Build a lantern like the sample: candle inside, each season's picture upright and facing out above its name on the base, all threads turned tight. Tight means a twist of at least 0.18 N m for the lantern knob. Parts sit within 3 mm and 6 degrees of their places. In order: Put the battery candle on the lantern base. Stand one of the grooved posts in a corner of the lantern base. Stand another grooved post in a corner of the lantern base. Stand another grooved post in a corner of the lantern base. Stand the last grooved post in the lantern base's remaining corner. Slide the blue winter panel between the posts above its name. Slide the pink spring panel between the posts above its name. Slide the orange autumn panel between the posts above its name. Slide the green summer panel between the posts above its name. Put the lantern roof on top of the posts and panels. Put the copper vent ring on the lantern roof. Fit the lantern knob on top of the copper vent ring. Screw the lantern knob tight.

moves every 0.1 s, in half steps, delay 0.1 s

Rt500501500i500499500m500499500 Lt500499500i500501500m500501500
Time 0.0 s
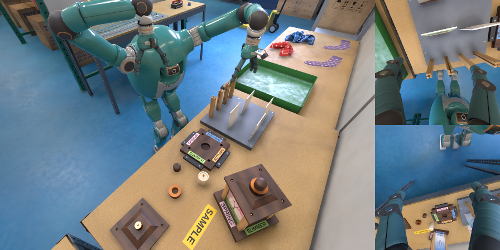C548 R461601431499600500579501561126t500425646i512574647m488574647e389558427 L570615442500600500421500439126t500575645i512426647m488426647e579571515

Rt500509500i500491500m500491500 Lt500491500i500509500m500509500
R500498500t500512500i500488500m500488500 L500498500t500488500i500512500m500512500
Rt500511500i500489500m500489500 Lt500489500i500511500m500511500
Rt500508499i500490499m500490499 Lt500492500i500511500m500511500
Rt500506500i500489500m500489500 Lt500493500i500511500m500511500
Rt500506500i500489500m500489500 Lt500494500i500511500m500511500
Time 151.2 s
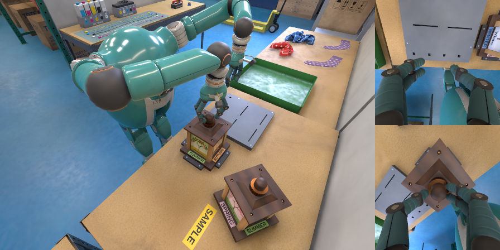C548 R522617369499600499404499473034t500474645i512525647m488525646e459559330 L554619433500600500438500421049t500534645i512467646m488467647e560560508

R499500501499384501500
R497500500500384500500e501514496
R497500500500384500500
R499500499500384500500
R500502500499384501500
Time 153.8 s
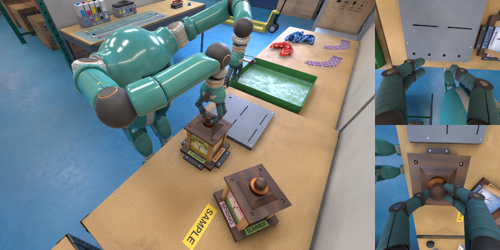C548 R521617369499600500577501436023t500479645i512520646m488518646e461569327 L554619433500600500438500421049t500534645i512467646m488467647e560560508

R501502501500620500500
R500502500500620500500
R501502501500620500500t500526488i500478491m500481492e499480504
R503502500501620501500t500529486i500476490m500479491
R503502500501620501500t500525488i500478491m500481492
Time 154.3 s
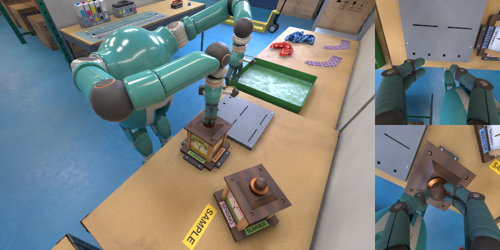C548 R522617369500600500479499402022t500480645i512520646m488518646e460564328 L554619433500600500438500421049t500534645i512467646m488467647e560560508

R501502499500620500500t500528486i500476490m500479491
R501502499500620500500t500531483i500473488m500476489e496478507
R501502499500618500500
R503502497500618500500
R503502497500620500500t500526488i500477491m500480492
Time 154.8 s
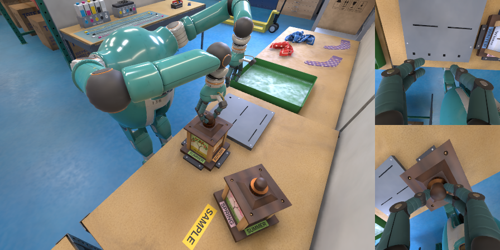C548 R522617369499600500407499464021t500480645i512520646m488518646e459559330 L554619433500600499438500421049t500534645i512467646m488467647e560559508

R500502497500620500500t500524489i500478491m500481493
R500502497500620500500t500528486i500475489m500479491e495474509
R500502497500612500500t500531484i500473488m500476490
R500502497500570500500
R500502500500526500500
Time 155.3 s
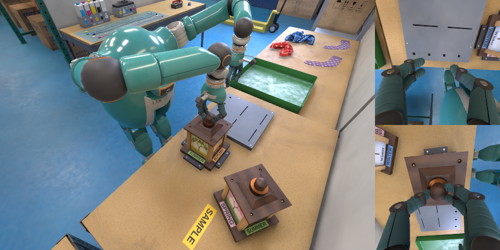C548 R522617369499600499432500574021t500481645i512520646m488518646e458553332 L554619433500600500438500421049t500534645i512467646m488467647e560560508

R500502500t500530484
hold
hold
R500500500500512500500
R500500500500526500500
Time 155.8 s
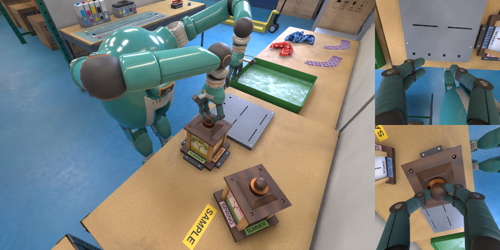C548 R522617369499600499442500582021t500481645i512520646m488518646e458553332 L554619433500600500438500421049t500534645i512467646m488467647e560560508

R501500499501530499500
R500500500500530500500
R499502499500530500500
R500502500500530500500
R500502500500532500500
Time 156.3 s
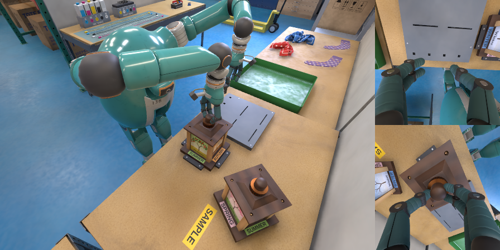C548 R522617368499600500467500594021t500481644i512520646m488518646e458552332 L554619433500600499438500421049t500534645i512467646m488467647e560560508

R500502500500532500500
R499502499500532500500
R499502499500530500500
R500502500500522500500
R500500500500492500500
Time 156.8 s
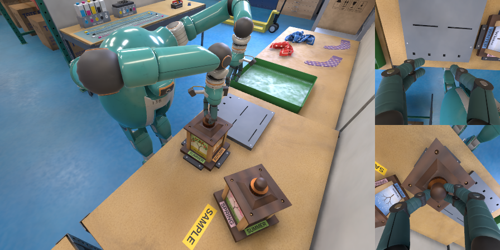C548 R522617368499600500494500600021t500481644i512520646m488518646e457550333 L554619433500600500438500421049t500534645i512467646m488467647e560560508

hold
hold
hold
hold
R501500499500508500500t500526488i500476489m500480491
R501500499500518500500t500521491i500479491m500484493
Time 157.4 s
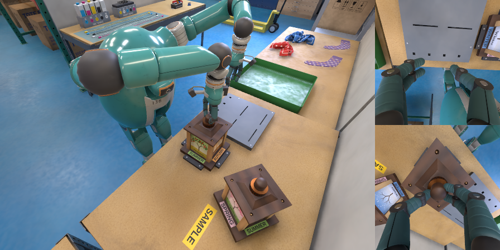C548 R522617368499600500489500599021t500481644i512520646m488518646e457551333 L554619433500600500438500421049t500534645i512467646m488467647e560560508

R500500500500522500500
R500500500500520500500t500524489i500477490m500481492
R500500500500512500500t500527487i500475489m500478491
Rt500530484i500473487m500476489
hold
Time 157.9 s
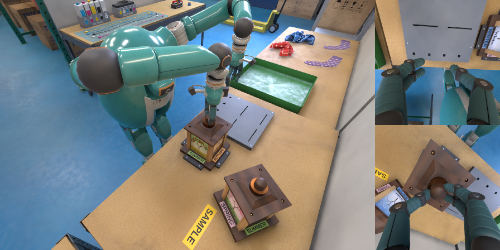C548 R522617368499600500503500600022t500480645i512519646m488518646e457550333 L554619433500600500438500421049t500534645i512467646m488467647e560560508

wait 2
Rt500517493i500484494m500486495
Rt500502500i500498500m500499500
Rt500499500i500501500m500501500
Rt500498500i500503500m500502500
Rt500497500i500503500m500503500
Rt500493500i500507500m500507500
Rt500484500i500517500m500518500
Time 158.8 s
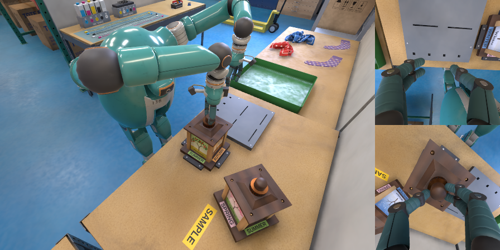C548 R522617368499600500504500600028t500477645i512523647m488521646e457550333 L554619433500600500438500421049t500534645i512467646m488467647e560560508

R500494500t500481500i500520500m500520500
R500480500i500515500
R496464499t500492500i500507500
R476450488
R450442474
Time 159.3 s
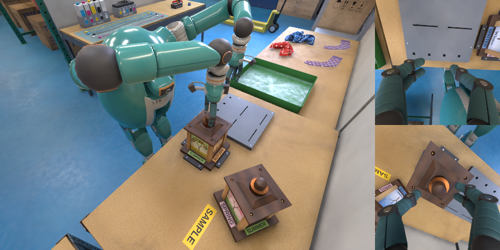C548 R522614368499600500504500600066t500458645i512542647m488541646e456548333 L554619433500600500438500421049t500534645i512467646m488467647e560560508

R423452460
R404470450
R400478449
R405480454
R428484465e420496485
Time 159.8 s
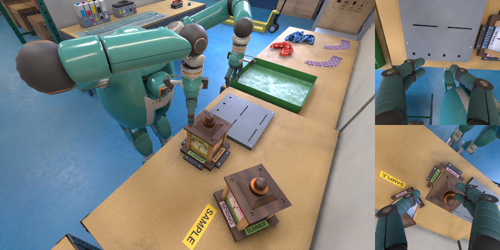C548 R501602357500600500504500600069t500456645i512543647m488542646e434544325 L554619433500600499438500421049t500534645i512467646m488467647e560560508

R456490477e450496494
R480496489
R494500497
hold
R500500500500502500500
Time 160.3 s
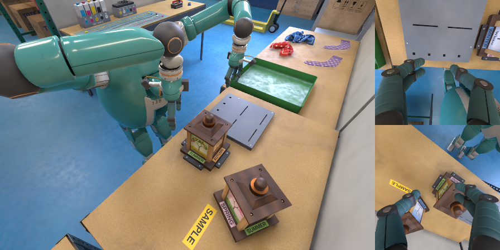C548 R490600352499600500504500600069t500456645i512543647m488542646e422544323 L554619433500600500438500421049t500534645i512467646m488467647e560560508

hold
hold
hold
hold
hold
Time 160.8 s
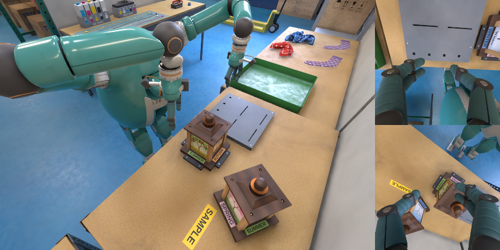C548 R490600352499600500505500600069t500456645i512543647m488542646e422544323 L554619433500600500438500421049t500534645i512467646m488467647e560560508

hold
hold
hold
hold
hold
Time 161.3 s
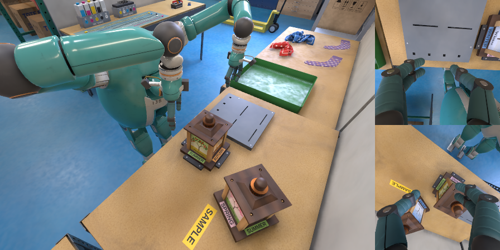C548 R490600352499600500505500600069t500456645i512543647m488542646e422544323 L554619433500600500438500421049t500534645i512467646m488467647e560560508

done
